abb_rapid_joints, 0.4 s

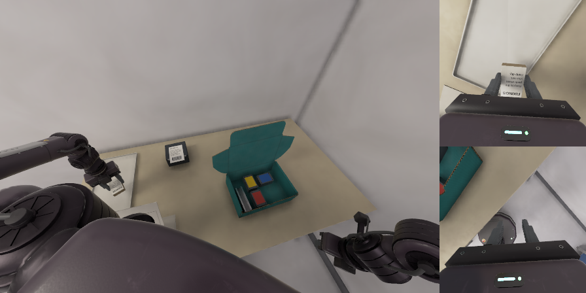R joints 95 72 -119 136 -66 -26 -31, 333 -248 142, 20 0 -98, 0 -100 0, 40. L joints 85 112 -116 92 -60 1 -44, 199 619 82, 0 0 -100, 91 -40 0, 48. Torso joints 870. Base. Head 26 49. Camera 124 36 719, 59 29 -75, 43 -90 0
T_ROB_R: MoveAbsJ [94.7,72.4,-118.8,136.4,-65.5,-26.4,-31.3], vmax, fine, tool0;
T_ROB_R: g_MoveTo 40.5;
T_ROB_L: MoveAbsJ [85.3,112.1,-115.7,91.9,-59.7,0.8,-44.2], vmax, fine, tool0;
T_ROB_L: g_MoveTo 47.6;
Set_torso [870.3];
Set_base [0.0,0.0,0.0];
Set_head [25.7,48.7];

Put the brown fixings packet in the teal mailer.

T_ROB_R: MoveAbsJ [95.0,72.3,-118.6,136.4,-65.9,-26.1,-31.0], vmax, fine, tool0;
T_ROB_L: MoveAbsJ [87.0,112.3,-107.9,108.2,-70.3,-5.3,-37.5], vmax, fine, tool0;
T_ROB_L: g_MoveTo 37.9;
Set_torso [868.5];
Set_base [0.0,-0.1,0.0];
